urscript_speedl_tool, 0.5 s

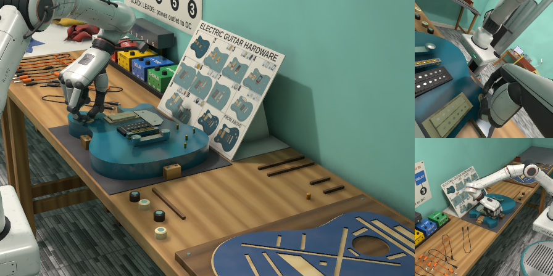R -312 671 1617, -4 100 -5, -60 -6 -80, 3, tips 20 49 155, 27 83 158, 9 64 89, -14 61 79, -31 59 72. Base. Camera 1520, 1 41 91, 100 -2 0

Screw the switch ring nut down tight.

speedl(in_tool([0.003, 0.000, -0.004, 0.00, 0.01, -0.11]), a=5)
rq_move(255)
set_thumb([-0.005, -0.025, 0.016])
set_index([-0.007, 0.026, 0.020])
set_middle([0.000, 0.000, 0.000])
set_ring([0.000, 0.000, 0.000])
set_little([0.000, 0.000, 0.000])
set_base([0.000, 0.000, 0.000])
